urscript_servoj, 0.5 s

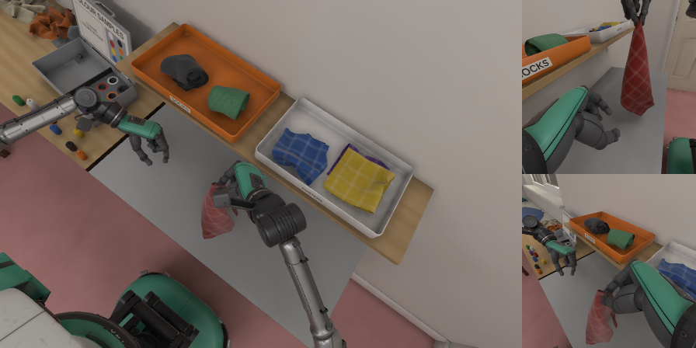R joints 100 40 -64 101 97 -68 45, 490 16 387, -25 48 -84, 87 48 1, 0, tips 15 39 125, 17 52 126, 6 45 63, -10 43 56, -22 42 51. L joints 83 75 -71 95 134 -67 -27, 482 242 245, -27 -45 -85, -68 72 -17, 16, tips 15 -25 124, 15 -69 125, 6 -44 74, -10 -40 66, -22 -39 60. Torso joints 221. Base. Camera 322 -132 978, 38 15 -91, 58 -81 11
servoj([1.7435, 0.6920, -1.1178, 1.7654, 1.6951, -1.1805, 0.7888]) # right
rq_move(255) # right
set_thumb([0.015, 0.039, 0.125]) # right
set_index([0.017, 0.052, 0.126]) # right
set_middle([0.006, 0.045, 0.063]) # right
set_ring([-0.010, 0.043, 0.056]) # right
set_little([-0.022, 0.042, 0.051]) # right
servoj([1.4568, 1.3056, -1.2326, 1.6638, 2.3470, -1.1623, -0.4750]) # left
rq_move(211) # left
set_thumb([0.015, -0.025, 0.124]) # left
set_index([0.015, -0.069, 0.125]) # left
set_middle([0.006, -0.044, 0.074]) # left
set_ring([-0.010, -0.040, 0.066]) # left
set_little([-0.022, -0.039, 0.060]) # left
set_torso([0.221])
set_base([0.000, 0.000, 0.0000])

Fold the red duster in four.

servoj([1.8011, 0.6254, -1.1240, 1.6856, 1.7092, -1.2930, 0.5895]) # right
set_thumb([0.019, 0.070, 0.111]) # right
set_index([0.023, 0.022, 0.110]) # right
set_ring([-0.011, 0.042, 0.056]) # right
servoj([1.2688, 1.3792, -1.2676, 1.7045, 2.5559, -0.9102, -0.4460]) # left
rq_move(212) # left
set_ring([-0.010, -0.041, 0.066]) # left
set_little([-0.021, -0.039, 0.059]) # left
set_base([0.000, 0.000, -0.0001])
